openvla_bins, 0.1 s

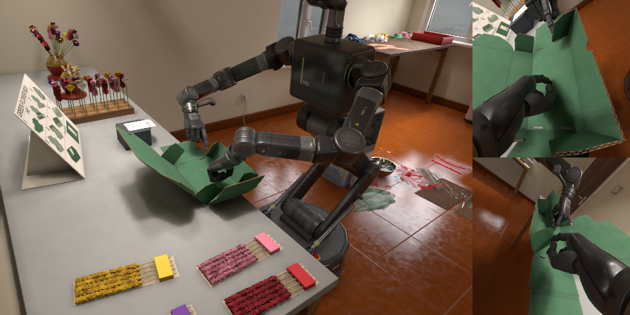R -146 -44 1346, 4 97 22, 32 19 -93, 0, tips 33 78 95, 29 111 121, 5 41 64, -10 38 59, -22 38 54. L -42 97 1156, 3 89 45, 81 24 -54, 0, tips 33 -78 95, 29 -110 121, 6 -40 64, -9 -38 59, -21 -37 55. Base. Camera 1439, 6 -87 -50

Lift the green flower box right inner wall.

123 124 132 119 136 129 0 128 128 128 128 128 128 128 128 128 128 128 128 128 128 128 128 128 128 128 128 128 0 128 128 128 128 128 128 128 128 128 128 128 128 128 128 128 128 128 128
